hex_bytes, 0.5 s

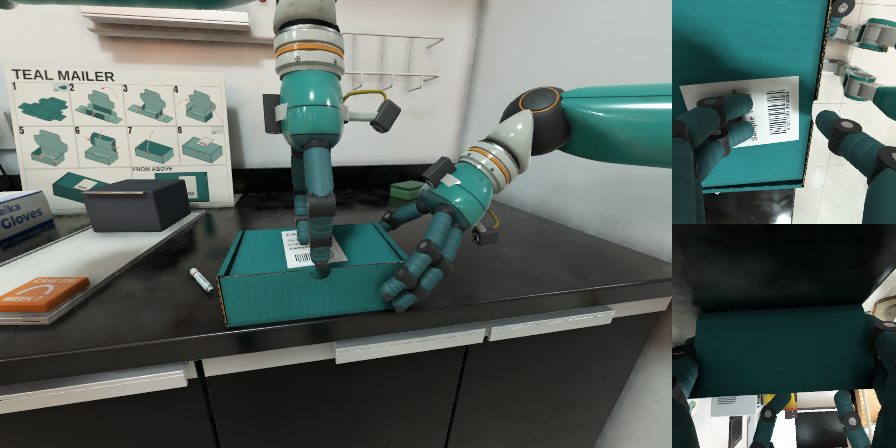R 54 155 289, -73 67 -14, 17 -1 -98, 111, tips 0 -67 147, 12 61 149, -12 63 148. L -20 107 250, 2 99 -11, 16 -11 -98, 47, tips 0 33 146, 12 -31 146, -12 -31 146. Base. Head -3 20. Camera 182, 0 34 94, 100 0 0

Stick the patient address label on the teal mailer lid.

8008008008008008003B58008008008008008008008008008038407FF82C80D8058C980080C802800829803800822803800800800800800
